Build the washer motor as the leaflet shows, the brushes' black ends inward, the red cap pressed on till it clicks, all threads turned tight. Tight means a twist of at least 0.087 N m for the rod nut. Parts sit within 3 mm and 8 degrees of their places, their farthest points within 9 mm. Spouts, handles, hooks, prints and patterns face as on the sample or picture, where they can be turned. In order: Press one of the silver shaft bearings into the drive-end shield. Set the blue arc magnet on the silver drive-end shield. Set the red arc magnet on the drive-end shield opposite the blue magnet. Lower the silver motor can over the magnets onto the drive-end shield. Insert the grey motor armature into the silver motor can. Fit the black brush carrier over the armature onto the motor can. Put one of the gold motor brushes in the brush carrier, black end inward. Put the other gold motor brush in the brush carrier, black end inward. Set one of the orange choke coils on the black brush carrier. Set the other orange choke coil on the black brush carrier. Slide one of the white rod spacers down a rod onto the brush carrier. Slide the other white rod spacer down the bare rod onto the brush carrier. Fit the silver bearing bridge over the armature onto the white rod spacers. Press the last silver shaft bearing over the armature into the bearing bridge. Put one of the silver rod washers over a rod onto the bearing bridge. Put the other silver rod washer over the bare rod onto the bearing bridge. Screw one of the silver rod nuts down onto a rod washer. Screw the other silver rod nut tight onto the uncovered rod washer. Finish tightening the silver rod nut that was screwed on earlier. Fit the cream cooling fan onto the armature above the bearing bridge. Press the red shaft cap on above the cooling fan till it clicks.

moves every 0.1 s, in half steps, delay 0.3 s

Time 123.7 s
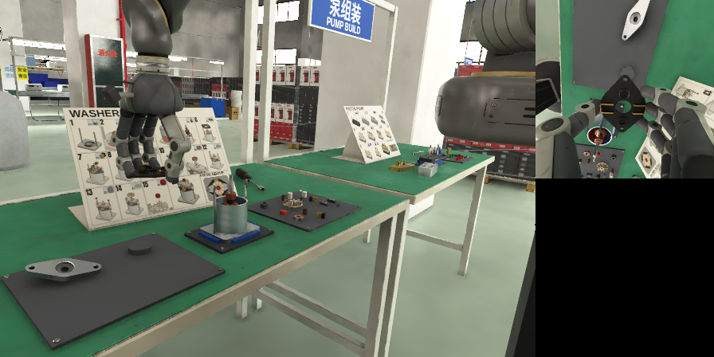C514 R449540423498600501417498556071t500450675i530533678m500544678r470532678e520410388

R590508561500510498500
R583518555500508500500
R567536544500508500500
R546552531502506498500
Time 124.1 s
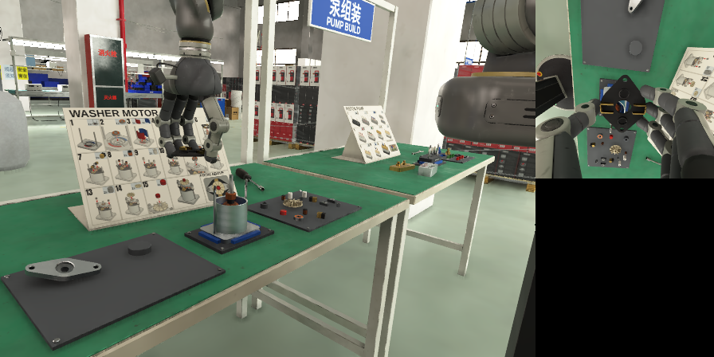C514 R467534435498600501422498563071t500450675i530533678m500544678r470532678e529399392

R523556517
R506550504
R502534498500500500500
R500520500
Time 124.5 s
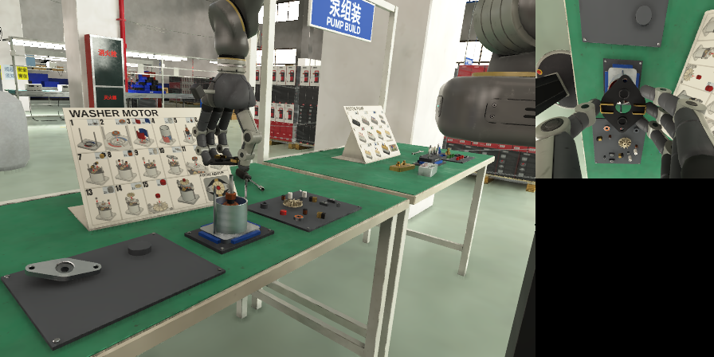C514 R482541445498600501426498567071t500450675i530533678m500544678r470532678e530398399

hold
hold
R500498500
hold
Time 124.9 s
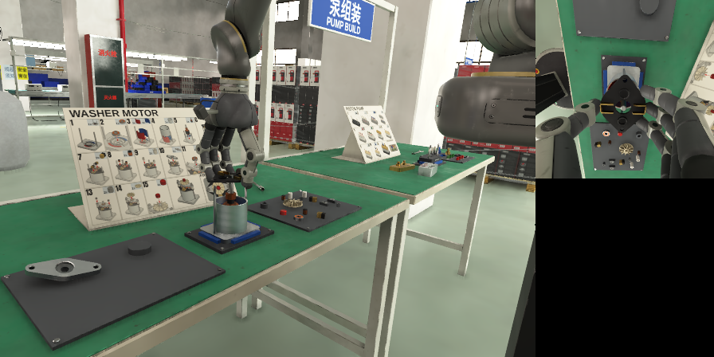C514 R483550445499600501426498567071t500450675i530533678m500544678r470532678e526402401

R500500500
R500504500
R500508500500500502500
R500510500
R502512500
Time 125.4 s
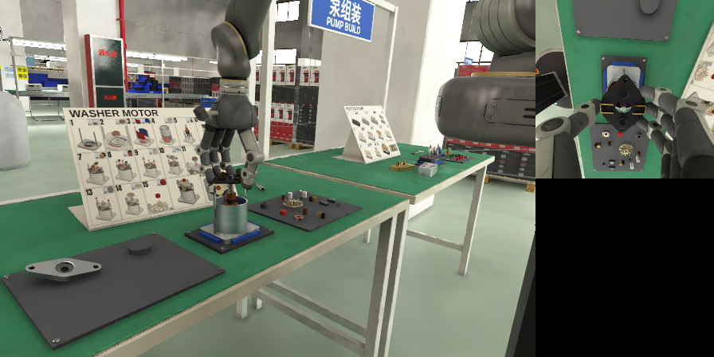C514 R483550445499600501426498567071t500450675i530533678m500544678r470532678e526403401

R500512500
R500510500
R500510500
R500510500
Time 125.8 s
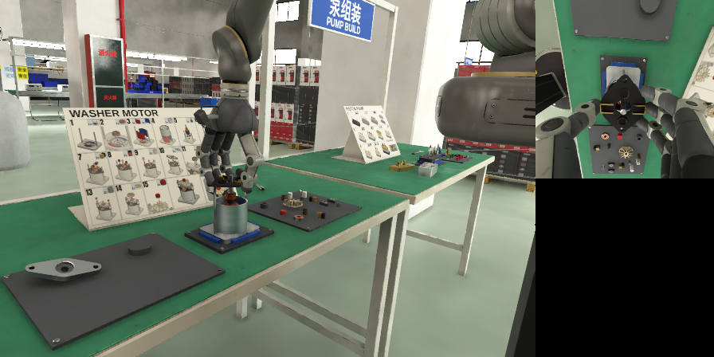C514 R483552445498600501426497567071t500450675i530533678m500544678r470532678e526403402

R500510500
R500510500
R500510500
R500510500
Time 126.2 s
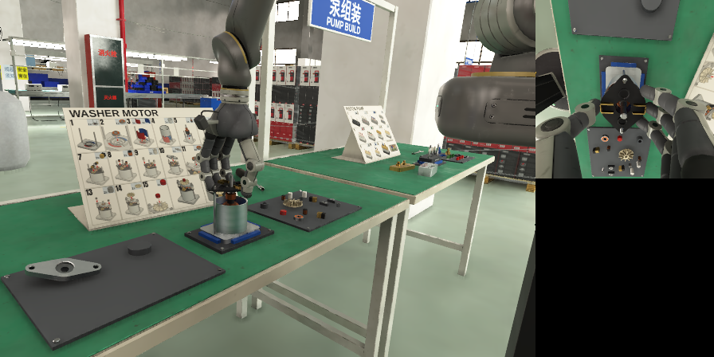C514 R483554445498600501426498567071t500450675i530533678m500544678r470532678e524405403

R500512500
R500512500
R500510500
R500510500
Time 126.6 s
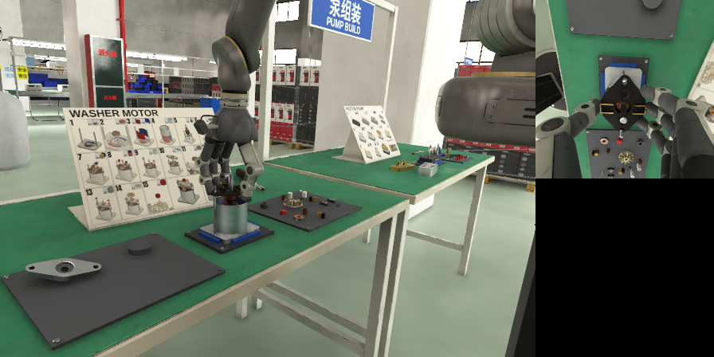C514 R482557445498600501426497567071t500450675i530533678m500544678r470532678e523406404

R500510500
R500510500
R500510500
R500510500
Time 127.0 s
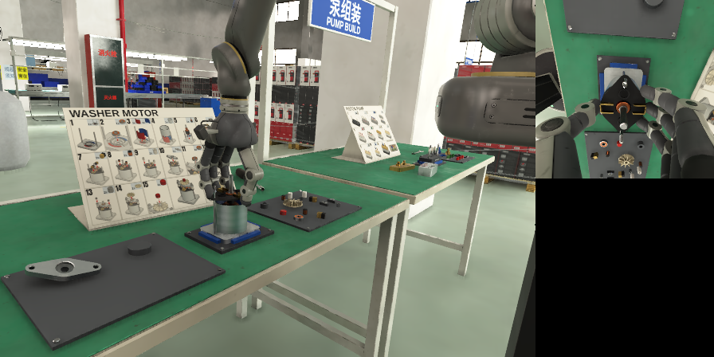C514 R482559445498600501426497567071t500450675i530533678m500544678r470532678e522408405

hold
hold
R500502500
R500500500t500519498i500489498m500490499r500490498
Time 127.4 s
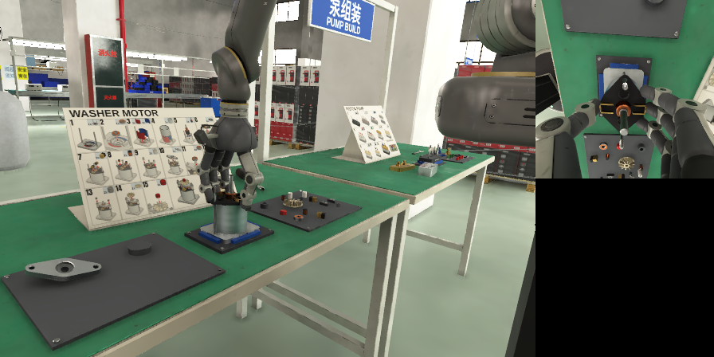C514 R483561445498600501426498567071t500450675i530533678m500544678r470532678e521409406

Rt500507500i500496500m500497500r500496500
R500500500t500499500i500501500m500501500r500501500
Rt500498500i500502500m500502500r500502500
Rt500497500i500503500m500503500r500503500
Rt500496500i500504500m500504500r500504500
Rt500488500i500522499m500512500r500521499
Rt500490500m500509500r500522499
Rt500495500i500516500m500506500r500517500
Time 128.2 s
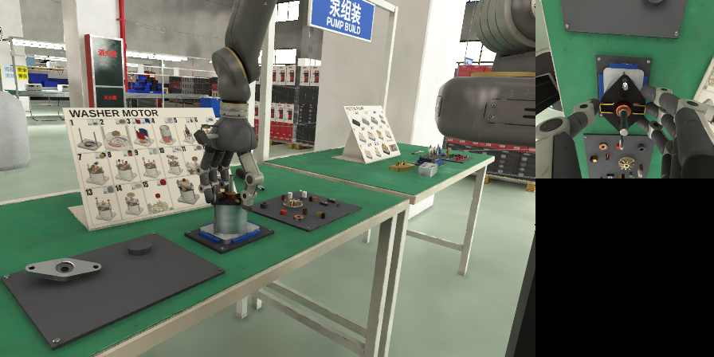C514 R483561445498600501426497567076t500447676i530535678m500546678r470534678e521409406

Rt500502500r500507500
Rt500505500
Rt500504500
hold
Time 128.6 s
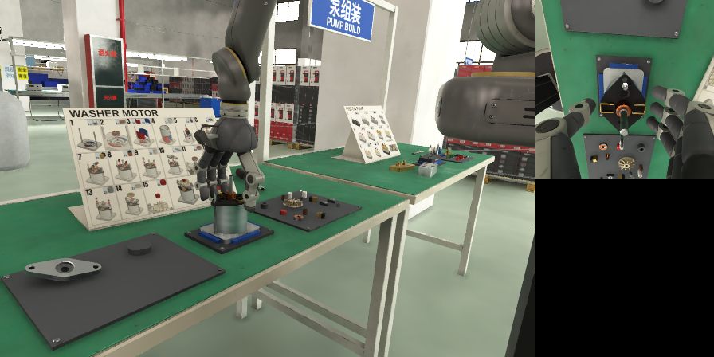C514 R483561445498600501426497567094t500438676i530555678m500555678r470554678e521409406

hold
R500498500
R500490500498500498500
R500480500
R500476502e505490486
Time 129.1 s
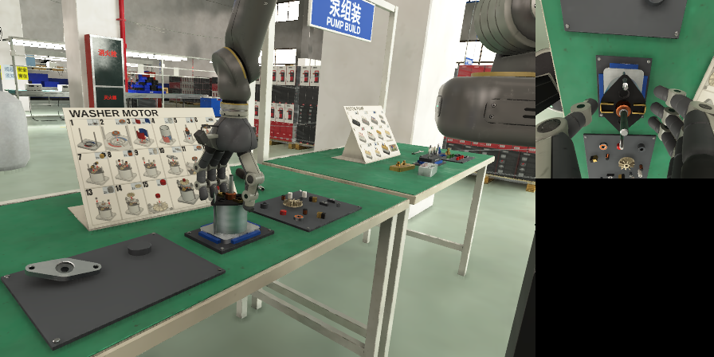C514 R483561445498600501426497567090t500442676i530556678m500555678r470555678e521409406

R502478502500500498500e503492486
R500484500
R498488500500500498500
hold
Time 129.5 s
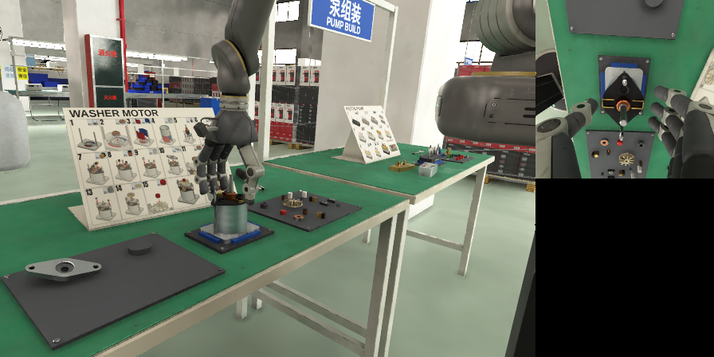C514 R483557445499600500426499567090t500442676i530556678m500555678r470555678e522407404

hold
hold
Rr500501500
Rt500495502i500510501m500505502r500510501
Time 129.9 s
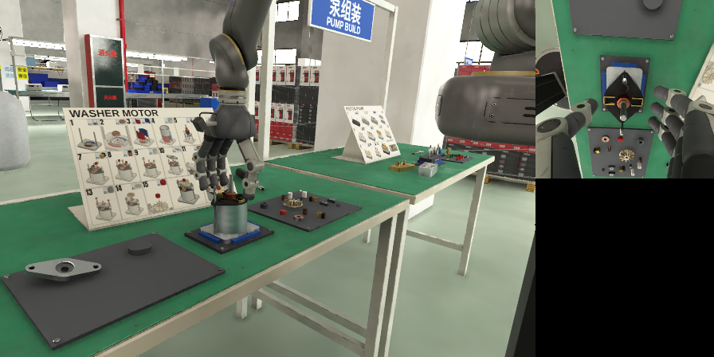C514 R482555445500600500426500567090t500442676i530556678m500555678r470555678e523406403

Rt500487504i500527499m500517503r500530498
Rt500472502i500554488m500527502r500550491
Rt500473500i500551485m500528499r500551484
Rt500477496i500538483m500519497r500535485
Rt500488497i500517488r500519488
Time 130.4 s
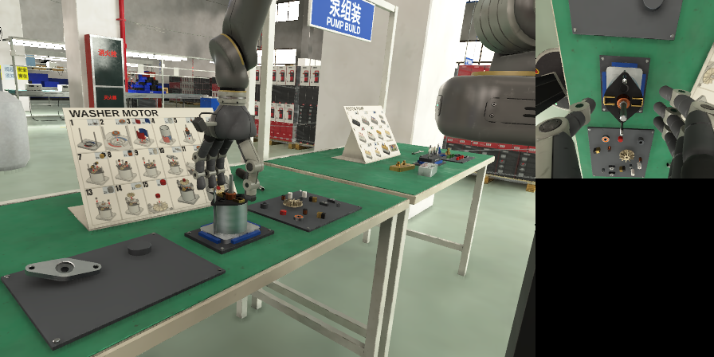C514 R482555445500600500426500567108t500434678i530573679m500566680r470573679e523406403

Ri500507494r500511492
Ri500509492r500508494
R500498500t500503500i500508493m500496500r500506495
R500494500t500512500m500488500
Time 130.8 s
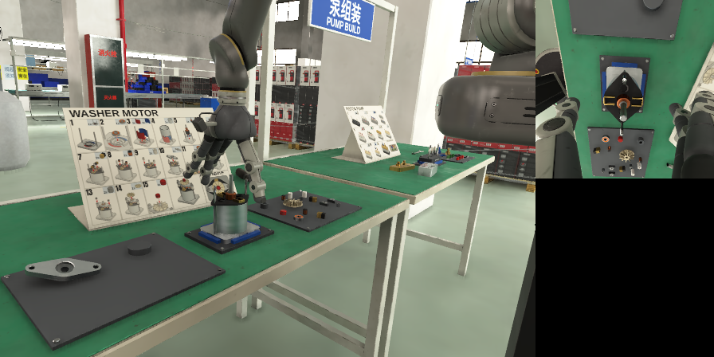C514 R482555445500600500426500567152t500409677i530617664m500589678r470617663e523406403

R500490500m500488500r500501499
R502482500t500510499m500489499
R502472500t500508499m500489500
R500462500t500507500m500488500
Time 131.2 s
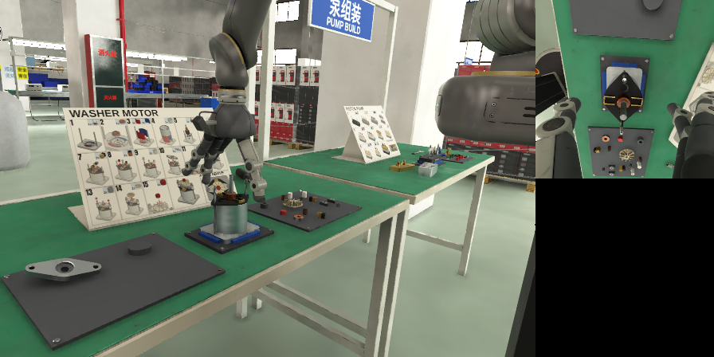C514 R482554445500600500426500567143t500415677i530621660m500582679r470624657e523406402

R500454500t500506500m500488500
R502450502498504500500t500507500m500488500
R504450508498506500500t500507500m500488500
R513456515500510500500t500508499m500488500
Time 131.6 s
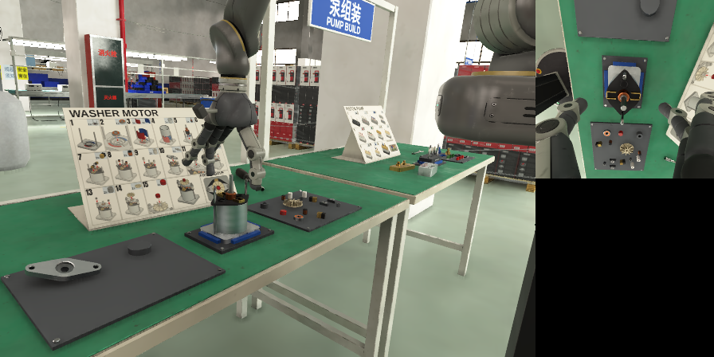C514 R483547445500600500426500567120t500425676i530621660m500568678r470625657e526402401

R521464525500512498500t500508499m500488500
R528472530500514498500t500509500m500488496
R530478536500516500500t500509500m500488491
R532484538500514500500t500510500m500487485
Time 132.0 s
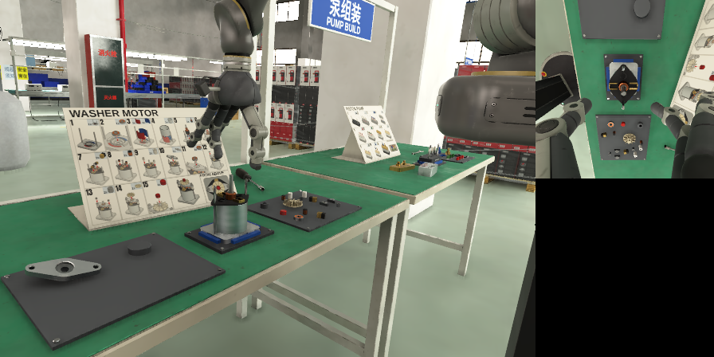C514 R485537448499600500430500572098t500432676i530621660m500554678r470625657e532396399

R534488538500514500500t500510500m500488486
R534490538500516498500t500510500m500490491
R534492538500516498500t500511496m500490496
R534494540500516500500t500512490m500491498
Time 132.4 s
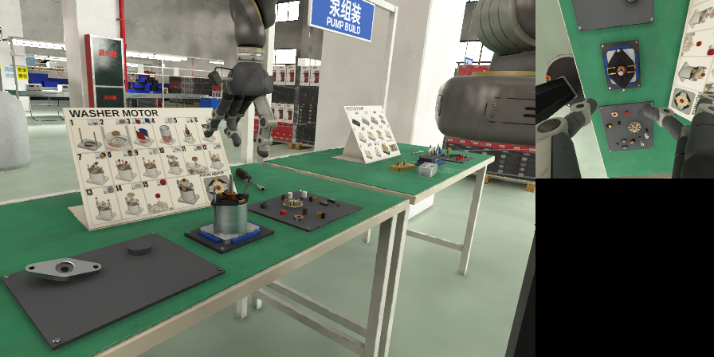C514 R491533456499600500439500579072t500442676i530622660m500537667r470625657e536393402

R534494540500518500500t500512486m500487499
R534496540500518500500t500512485m500494500e501502510
R532496538500518500500t500511490m500495500
R532498538500518500500t500508495m500496500
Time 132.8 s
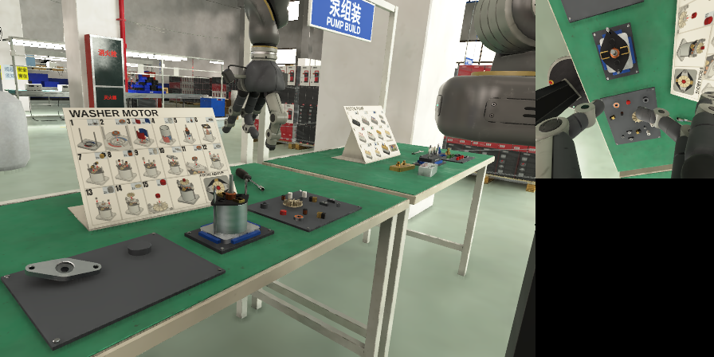C514 R499531464500600500449500586046t500456671i530622660m500526660r470625657e538392405

R534498540500518500500t500506499
R534500538500518498500t500505500
R532500538500518498500t500505500m500499500
R532500538502516500500t500507500
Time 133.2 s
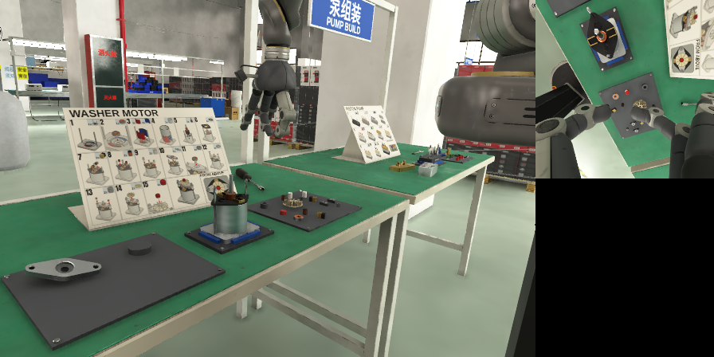C514 R506530473499600500462500592027t500468658i530622660m500519660r470625657e538393409

R534502538502516500500
R534504536500518500500t500506500
R532504536500518500500t500505500
R532506538500518500500t500500499m500499500
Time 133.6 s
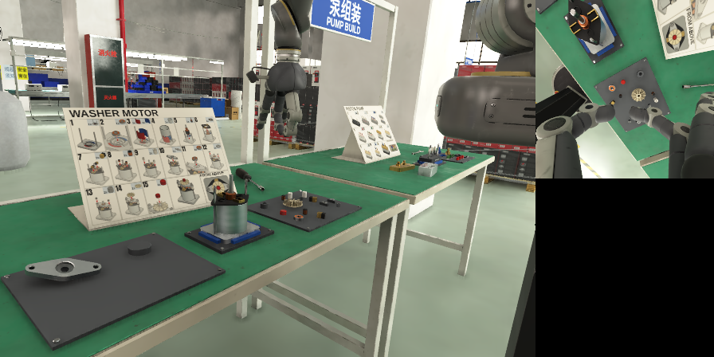C514 R514530481500600500474500597019t500474658i530622660m500517660r470625657e539394413

R532510538500518500500t500502498i500501499m500494497r500497502
R532512536500518500500t500502500i500503497m500501500r500501500
R532514536500518500500t500503499i500502498m500496498r500498502
R532518534500518500500t500502501i500505496m500503502r500502499
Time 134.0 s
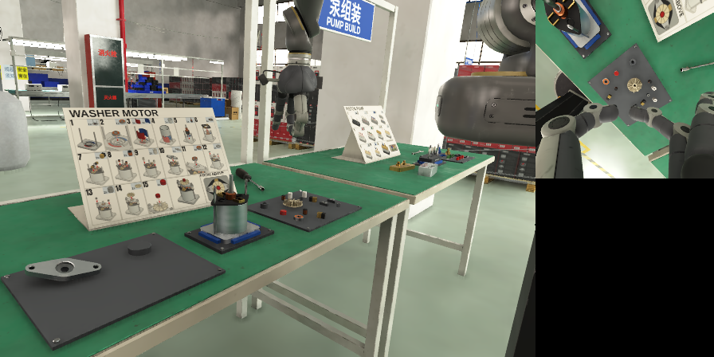C514 R521532490500600500488500599015t500478658i530622660m500516660r470625657e538395418

R530520534502516500500m500502501
R528524534502516500500i500504496
R528528532500518500500i500501499
R528532528500518500500
